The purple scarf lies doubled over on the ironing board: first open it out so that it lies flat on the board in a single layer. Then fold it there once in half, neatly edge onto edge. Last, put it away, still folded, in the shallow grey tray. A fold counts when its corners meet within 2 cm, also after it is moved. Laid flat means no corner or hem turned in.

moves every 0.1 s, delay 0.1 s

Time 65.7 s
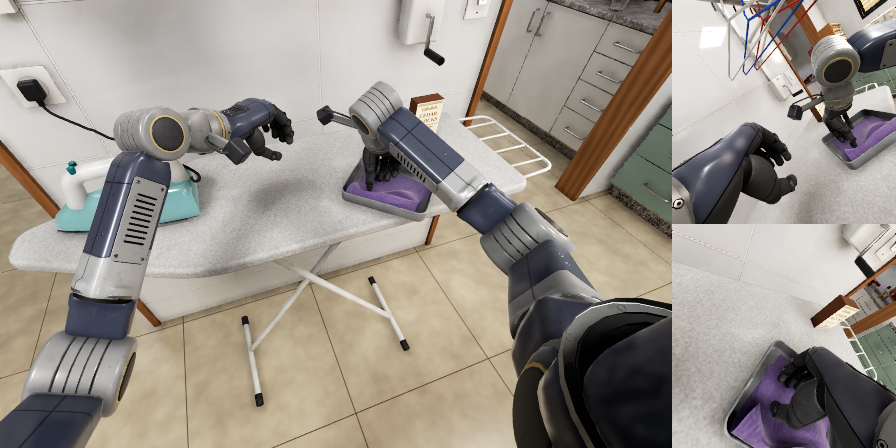C547 R526617396496599491538510592027t515526624i521568625m504568625r487569621l472571609e573589325 L479585381533586539456550425020t515471624i521436625m504436625r488435621l472433609e430600284

hold
R502500502500501500500
R504500505500502500500
R506500507500503500500
R506500507500503500500i500502501
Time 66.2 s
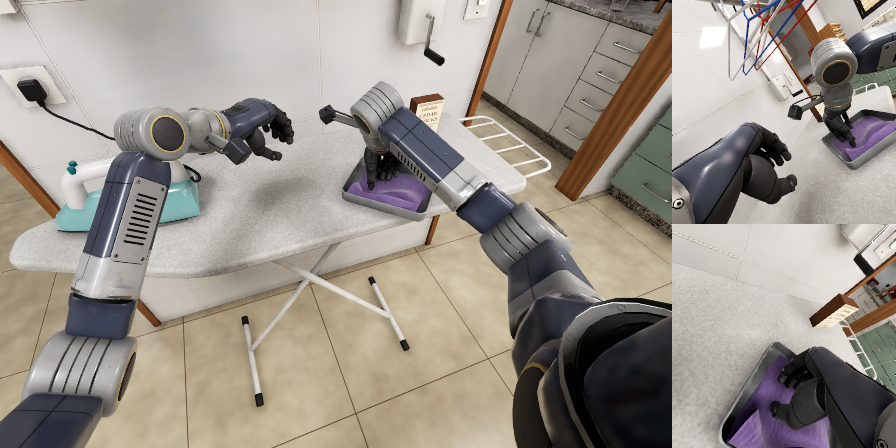C547 R528618399496599491540510591027t515526624i521567625m504568625r487569621l472571609e573588326 L479585381533586539456550425020t515471624i521436625m504436625r488435621l472433609e430600284

R507499507500503500500
R506499506500503500500i500503501m500501501
R504500504
R502499501
R501493499i500504500m500501500
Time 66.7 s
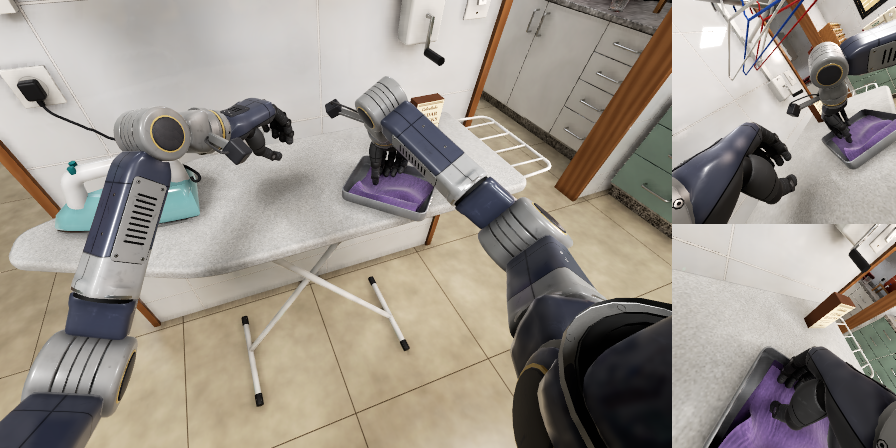C547 R531617402496599491544510589027t515526624i521567626m504568626r487569621l472571609e572587327 L479585381533586539456550425020t515471624i521436625m504436625r488435621l472433609e430600284

R501486497
R502480494500498500500i501500500
R504477490500497500500i500498500e508490501
R510476484500497500500
R513478480500497500500
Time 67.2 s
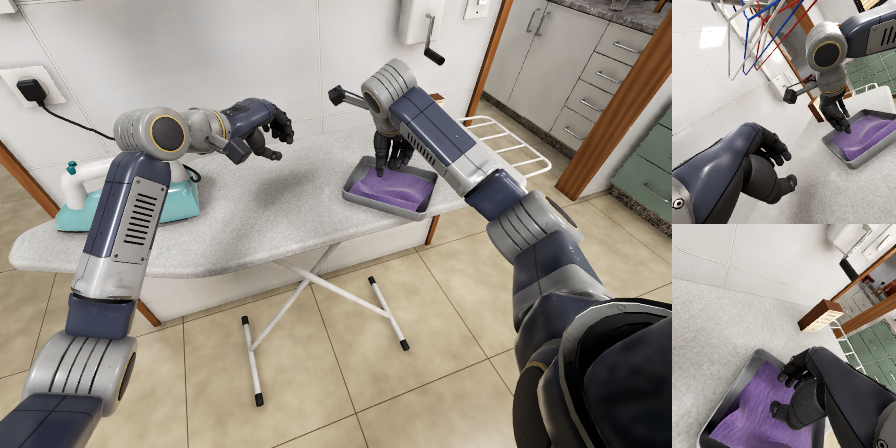C547 R533607397496599491541510591028t515526624i521569626m504569625r487569621l472571609e577584326 L479585381533586539456550425020t515471624i521436625m504436625r488435621l472433609e430600284

R509487486
hold
R500499499
R499499499
hold
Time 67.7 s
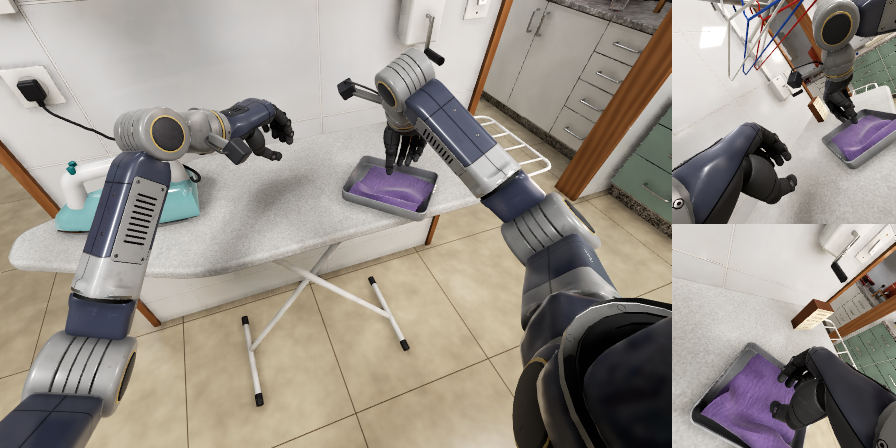C547 R536604394496599490539510591028t515526624i521568625m504569625r487569621l472571609e579584325 L479585381533586539456550425020t515471624i521436625m504436625r488435621l472433609e430600284

hold
hold
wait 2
R517495499
R534491500500499500500
R541491501
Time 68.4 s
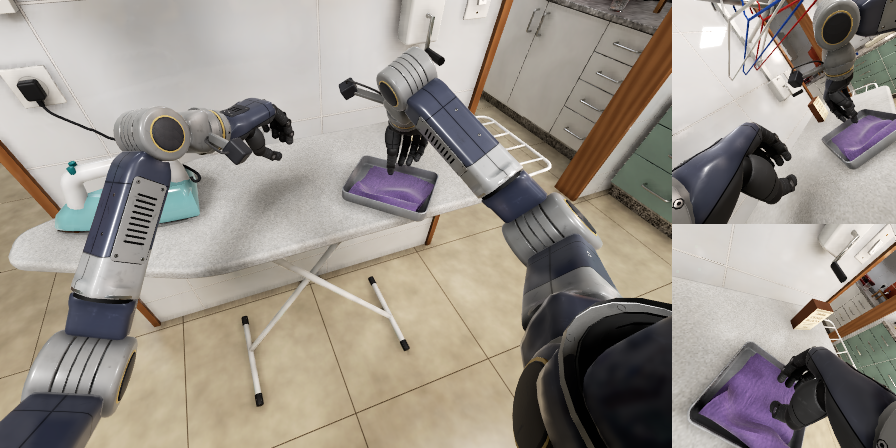C547 R539604394496599490539510591028t515526624i521568625m504569625r487569621l472571609e581584324 L479585381533586539456550425020t515471624i521436625m504436625r488435621l472433609e430600284

R541493501500499500500e522496489
R540495502
R540497502
R540498502
R540499502
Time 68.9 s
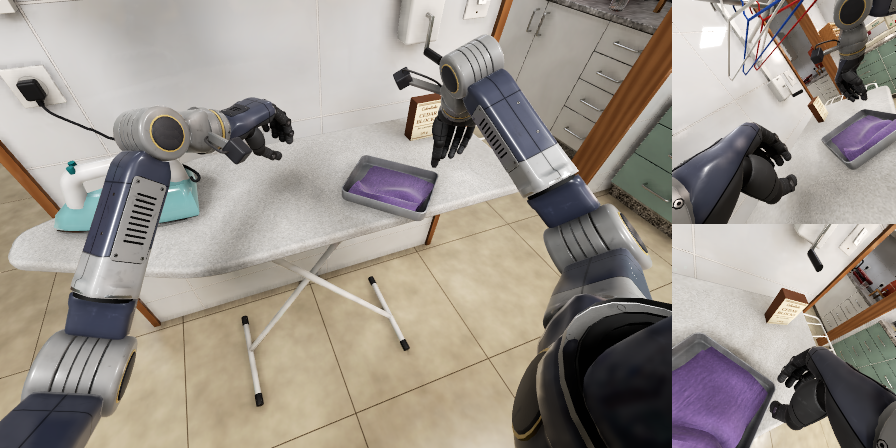C547 R561600396496599490538511592028t515526624i521568625m504569625r487569621l472571609e592583318 L479584381533586539456550425020t515471624i521436625m504436625r488435621l472433609e429600284

R540499502
R537499502e513496490
R523499501
hold
hold
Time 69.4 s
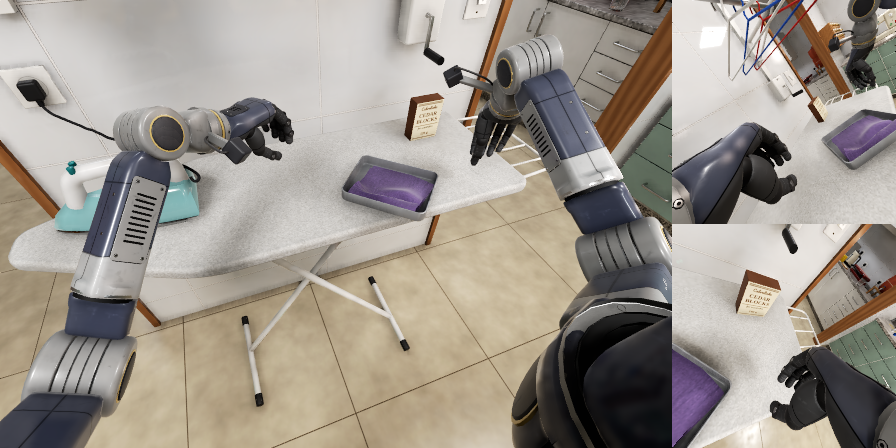C547 R581601397496599490538511592028t515526624i521568625m504569625r487569621l472571609e599582313 L479584381533586539456550425020t515471624i521436625m504436625r488435621l472433609e429600284

hold
hold
R477499496
R454500493
R447502492
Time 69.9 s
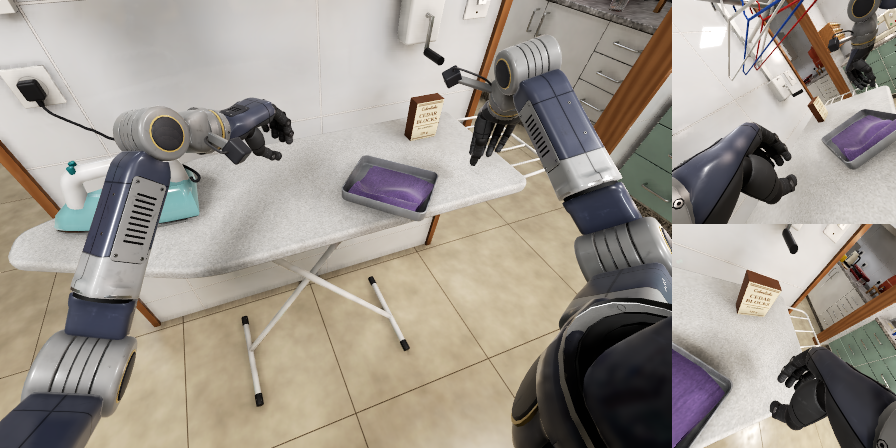C547 R577601397496599490538511592028t515526624i521568625m504569625r487569621l472571609e597582314 L479585381533586539456550425020t515471624i521436625m504436625r488435621l472433609e429600284

R451504492e483503512
R457505493500501500500e484502511
R461507493e482503511
R462511493500501500500e482506509
R464516492500501500500e482508507
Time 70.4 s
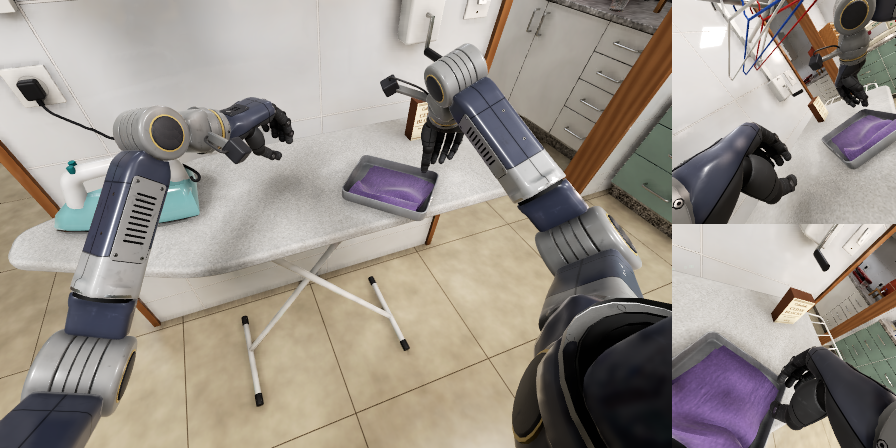C547 R550604393496599490539510591028t515526624i521568625m504569625r487569621l472571609e586585321 L479584381533586539456550425020t515471624i521436625m504436625r488435621l472433609e429600284

R471520494500501500500e485511503
R480522495500501500500e489512500
R489520497e494510498
R497515498e498507497
R500509499
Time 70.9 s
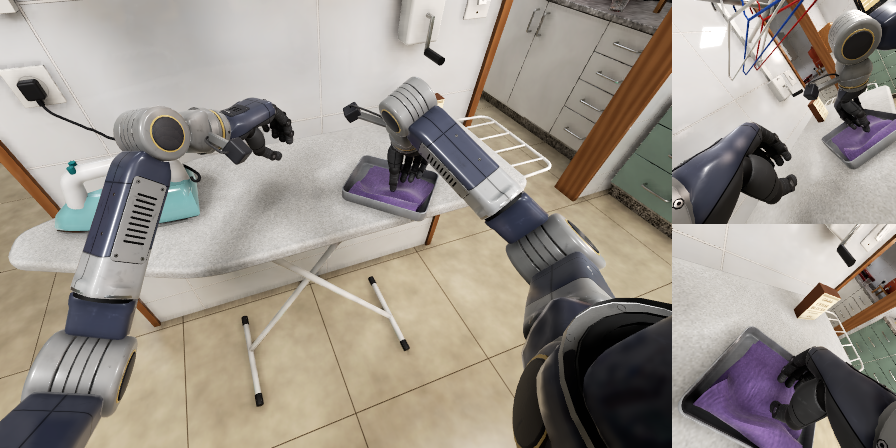C547 R538615391496599490541510591028t515526624i521568625m504569625r487569621l472571609e582590321 L479585381533586539456550425020t515471624i521436625m504436625r488435621l472433609e430600284

R500504499
R501500501
R502499503
R504499506500499500500
R505499509501498500500
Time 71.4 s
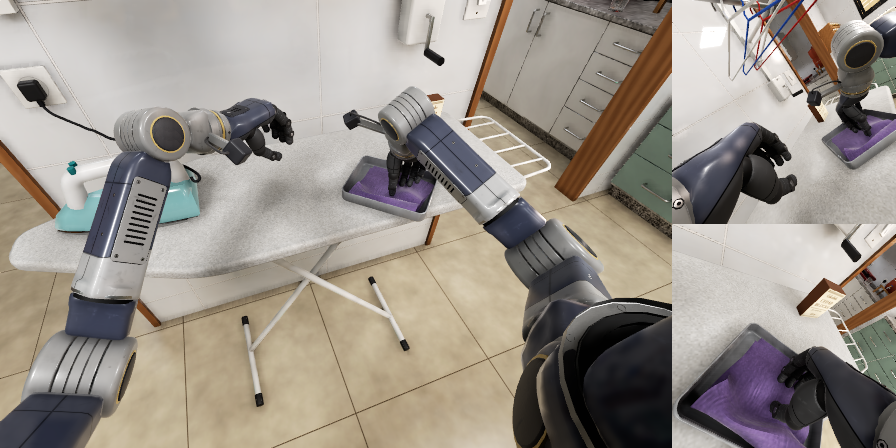C547 R539618392496599490541511591028t515526624i521568625m504569625r487569621l472571609e582592320 L479585381533586539456550425020t515471624i521436625m504436625r488435621l472433609e430600284

R505499509501498500500
R504499506500498500500
R502499503
R501497501
R500491499
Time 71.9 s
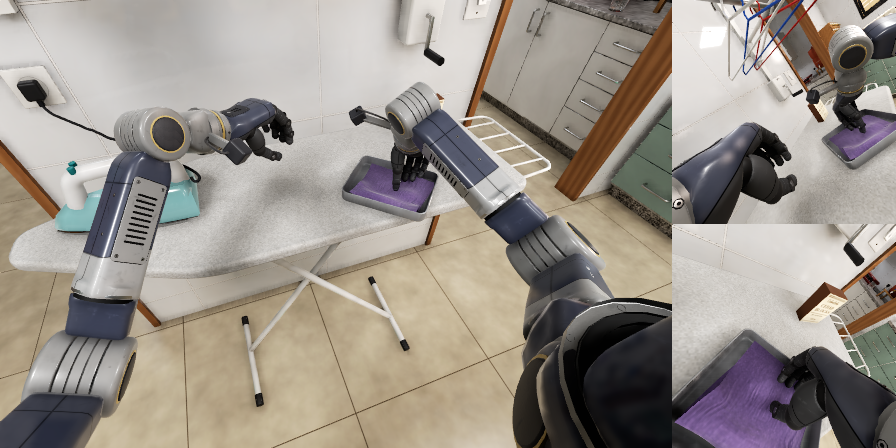C547 R541618397496599490538510592028t515526624i521568625m504569625r487569621l472571609e582590321 L479585381533586539456550425020t515471624i521436625m504436625r488435621l472433609e430600284

R500484497
R503476497
R508471497
R519471497e511485501
R530474499e516486497
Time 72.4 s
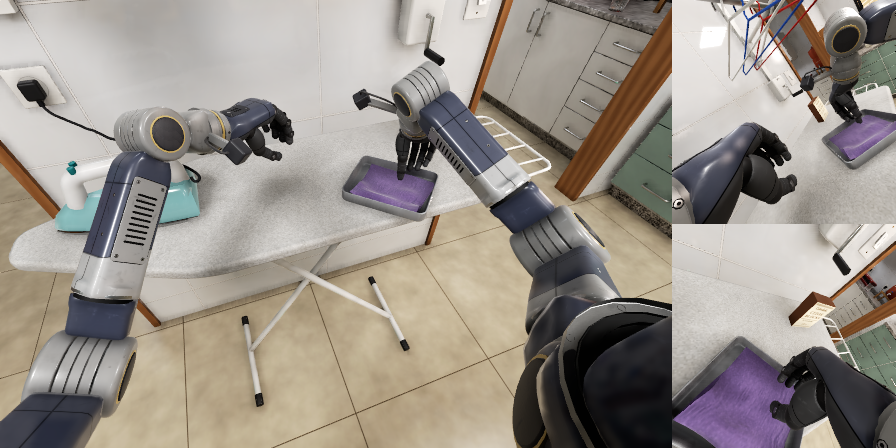C547 R543608396496599491538510592028t515526624i521568625m504569625r487569621l472571609e583586322 L479585381533586539456550425020t515471624i521436625m504436625r488435621l472433609e430600284

R537481500e518490493
R538488500 L500499499
R525493499
hold
R499499499
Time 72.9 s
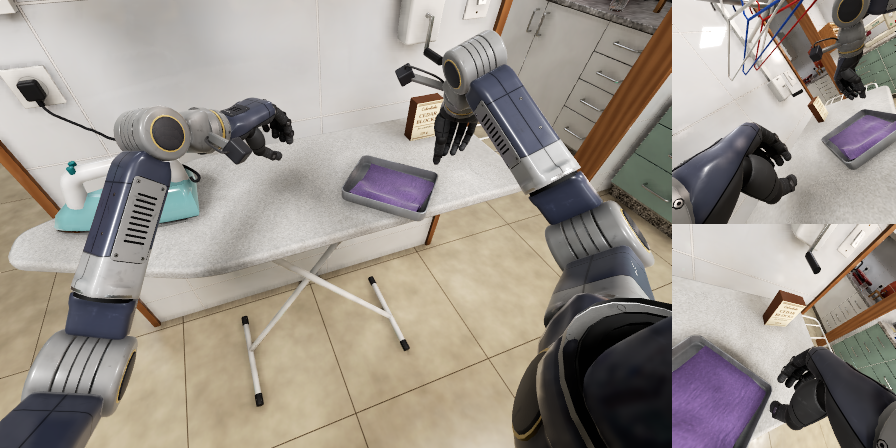C547 R561599396496599490538510592028t515526624i521568625m504569625r487569621l472571609e591582319 L479585382533586539456550425020t515471624i521436625m504436625r488435621l472433609e429600284

hold
hold
hold
R504491488502498499500t500492500i500508500m500508500r500508500l500508500 L500496487500497500500t500508500i500491500m500491500r500492500l501491500
R508482478505495498500t500483500i500517500m500516500r500516500l500516500 L500493475500495500500t500517500i500483500m500485500r500488501l500485500e494510490
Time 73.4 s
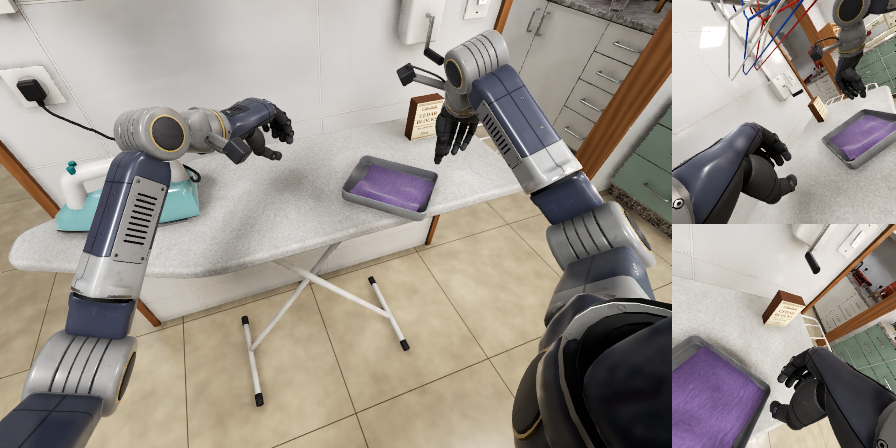C547 R561599396497600491537510592028t515525624i521568625m504569625r487570621l472571609e591581319 L479584381532586539457550425021t515471624i521435625m504435625r488434621l472433610e429600284

R511478474506494498500t500477500i500523500m500521500r500517501l500521498 L500492470500494500500t500523500i500477500m500483500r500482501l500478499e494511489
R511479474505495499500t500474500i500525500m500525500r500522501l500521495 L501492470500494500500t500526500i500475500m500479501r500478501l500478496e497510491
R510480475505495499500t500479499i500520499m500522500r500523500l500517493 L501493472500495500500t501523499i500478499m500475500r500476500l501482494
R510480476505494498500t500487498 L500493473500495500500t500517498m500479499r500483499
R510480476505494498500i500504498 L500493473500495500500i500494500m500488499r500488499l500493496
